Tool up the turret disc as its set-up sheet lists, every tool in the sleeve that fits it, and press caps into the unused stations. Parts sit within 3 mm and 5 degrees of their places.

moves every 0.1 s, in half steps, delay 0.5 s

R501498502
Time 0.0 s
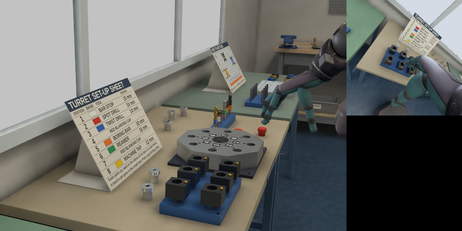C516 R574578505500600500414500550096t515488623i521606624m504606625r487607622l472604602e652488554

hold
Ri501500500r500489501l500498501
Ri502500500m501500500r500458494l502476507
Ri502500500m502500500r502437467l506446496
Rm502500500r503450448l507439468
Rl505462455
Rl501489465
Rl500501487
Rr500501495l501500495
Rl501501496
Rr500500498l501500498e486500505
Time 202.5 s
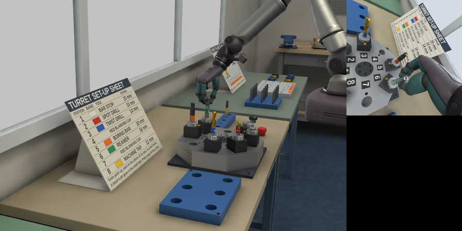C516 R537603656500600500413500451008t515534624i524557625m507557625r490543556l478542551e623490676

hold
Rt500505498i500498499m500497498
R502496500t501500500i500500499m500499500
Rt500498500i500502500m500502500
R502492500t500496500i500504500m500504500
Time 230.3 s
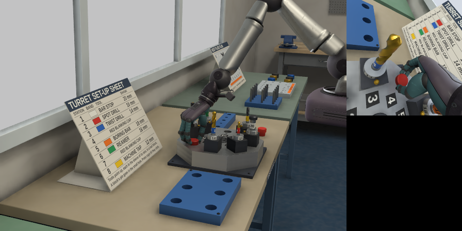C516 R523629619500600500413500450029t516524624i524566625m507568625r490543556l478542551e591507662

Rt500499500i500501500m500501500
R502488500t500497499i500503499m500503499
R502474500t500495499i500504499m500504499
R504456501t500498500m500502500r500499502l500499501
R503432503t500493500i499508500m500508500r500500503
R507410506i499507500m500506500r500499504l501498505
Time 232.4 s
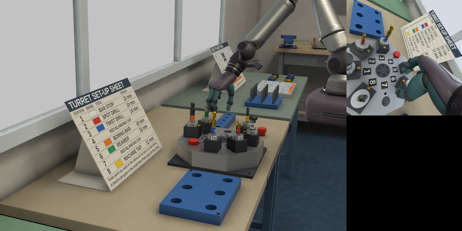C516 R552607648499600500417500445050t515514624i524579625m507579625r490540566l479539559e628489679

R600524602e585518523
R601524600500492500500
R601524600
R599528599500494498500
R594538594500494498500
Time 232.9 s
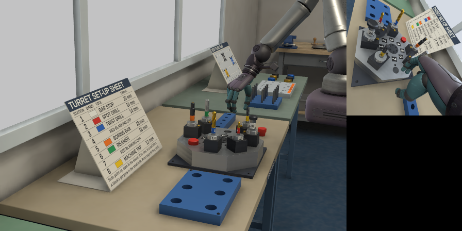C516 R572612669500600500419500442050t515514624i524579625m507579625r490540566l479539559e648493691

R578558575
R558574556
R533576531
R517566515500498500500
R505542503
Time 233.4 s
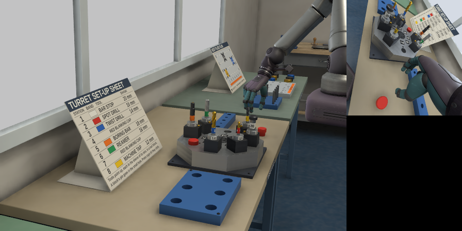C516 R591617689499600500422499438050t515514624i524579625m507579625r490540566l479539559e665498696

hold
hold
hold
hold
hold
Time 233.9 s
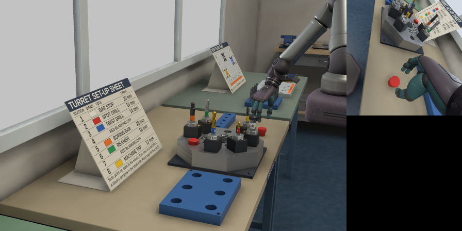C516 R601630698500600499423499436050t515514624i524579625m507579625r490540566l479539559e671508704

hold
R499500496
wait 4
R501516496
R502532492
R502546492
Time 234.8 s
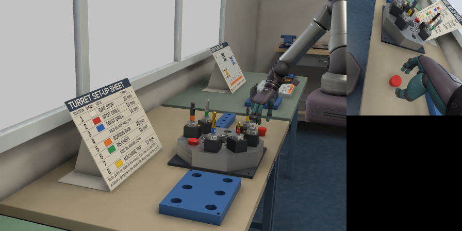C516 R601632698500600500423499436050t515514624i524579625m507579625r490540566l479539559e671510706

R501544496t500505500i500495500m500496500
R500532498
R500518498t500505500i500495500m500496500
R500508498t500504500i500495500m500496500
Ri500496500m500496500
R500502498t499503500i500495500m500496500
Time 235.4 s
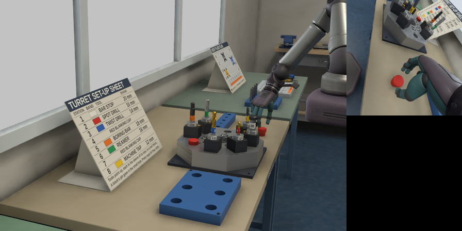C516 R601636697500600499423499436050t515514624i524579625m507579625r490540566l479539559e670514708

Rt499503500i500496500m500496500
Rt500503500i500495500m500496500
Rt500499500i500501500m500496500
Rt501507499i500497499m500498499
Rt502521495i499491497m499493497r500501498l500500498
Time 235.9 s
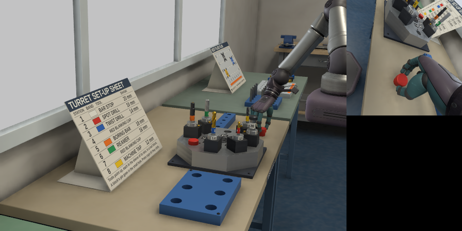C516 R600641697500600499423499436036t516521624i524571625m506572625r490540566l479539559e670517711

R500490498t502526493i498488497m499491497r500500497l501500497
R500472498i498488497m500490497r500500497
R494446490500496500500t502524493i498486496m500489496r500500497l501501497
R483422479500490500500t502524493m500488496r500500497
R461416459500480500500t503525492r500500497l500500498e463432458
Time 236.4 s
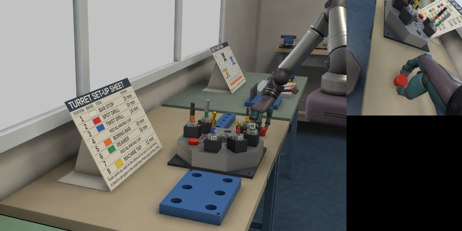C516 R600641697500600500423499436032t515521624i524568625m506568625r490540566l479539559e669517711

R436424436500470500500t503526492i498486496m500488496r500500497l500500498e436442467
R416440417500460500500t503527492l500500498e413460478
R404454406500456500500t503527491i498485496m499487495r500501498l500501498e402478488
R401462401500452500500t503528491m499487495
R400464398500452500500r499501498l500501499
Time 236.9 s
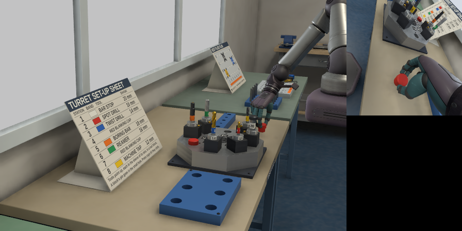C516 R600634696500600500424499435029t515524624i524567625m506568625r490540561l479540555e670512707

R400464398500452500500t503529490i498484495m500486495l500501499
R400464398500452500500t503531489i498483494m500485494r500501499
R405474404500454500500t504533488i498482494m500484494r500502499
R415490413500458502500
R434512434500468502500
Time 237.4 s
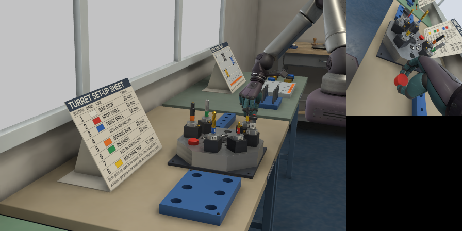C516 R584622681500600500443500417029t515524624i524567625m506568625r491541558l479540552e654504702

R459532459500480502500
R481536479
hold
hold
hold
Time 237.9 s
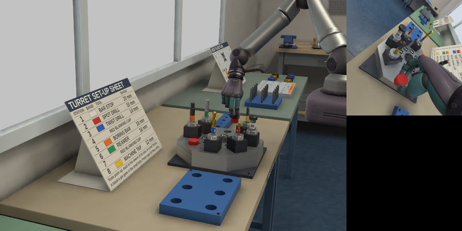C516 R564617662501600500473500404028t515524624i525567625m506568625r490543556l478541551e632505699

R502500500
hold
hold
hold
hold
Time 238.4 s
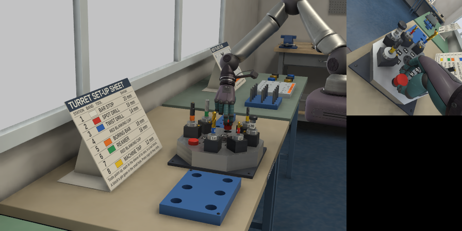C516 R558622657500600500482500402028t515524624i525567625m506568625r490543556l478541551e623511700

R504498501500498500500
hold
hold
R502500500
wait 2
R502502499
R502506499
R502510499
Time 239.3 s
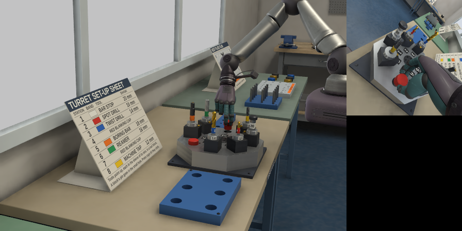C516 R558622657500600500483500402028t515524624i525567625m506568625r490543556l478541551e623511700

R502512499
R502516500
R502520500
R502526500t505534487
R502532499
R502530500
R502524500
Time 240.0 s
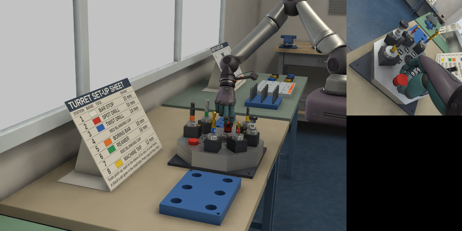C516 R559623657500600500483500402028t515524624i525567625m506568625r490543556l478541551e622512701

R502516500
hold
R502504500
R502492500
R502490500
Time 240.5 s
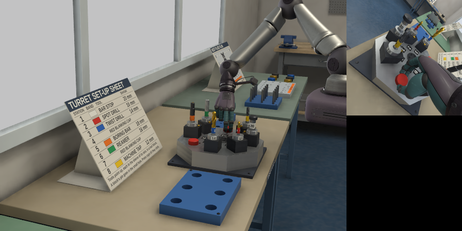C516 R558629657500600500483500402028t515524624i525567625m506568625r490543556l478541551e620515702

hold
hold
hold
Rt501518495i498491497m500492497
R502492499t500500499i500499500m500499500
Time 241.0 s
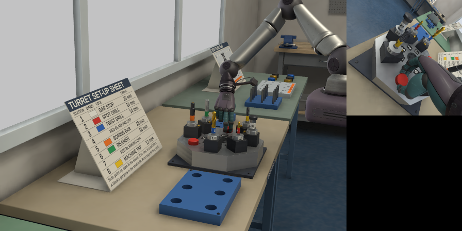C516 R558629657500600500483500402028t515524624i525567625m506568625r490543556l478541551e620516702

Rt500498500i500502500m500502500
R502490500t500496500i500504500m500504500
R502478500t500492500i500510500m500510500r500499502l500499501
R502460500t500498500i500503500m500503500r500498503l501498502
R502434499t500492500i499509500m500508500r500498506l500498505
R502410499r500500504l500500504
R502390499t500495500r500500503l500500503
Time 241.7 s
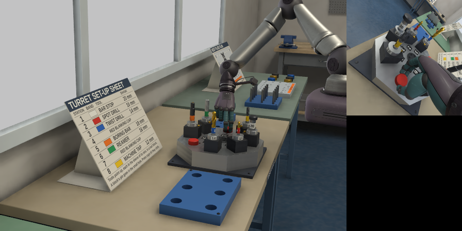C516 R558628657500600500483500402032t515522624i525568626m506569626r490543556l478541551e620515702

R502378500r500500502
R502370499r500500502l500500502
R502368500r500500502
R502372499r500500502l500500502
R502388500
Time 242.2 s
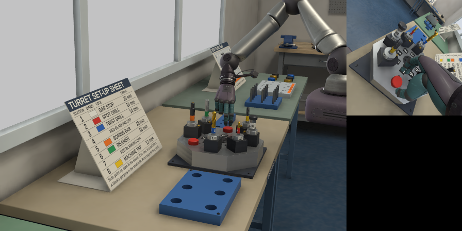C516 R558619657500600500483500402052t515513624i524580626m506580626r490541561l478539555e624509700

R502436500r500500502l501500501
R502484499r500499501
R502510500
Rl500499501
hold
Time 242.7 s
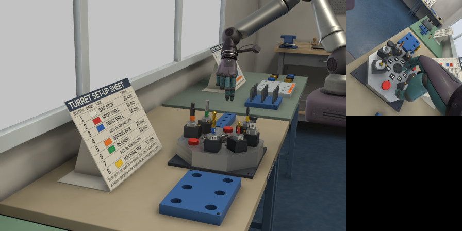C516 R558594657500600500483500402055t515511624i524581625m506581625r490541564l478540558e634496691

hold
hold
hold
hold
hold
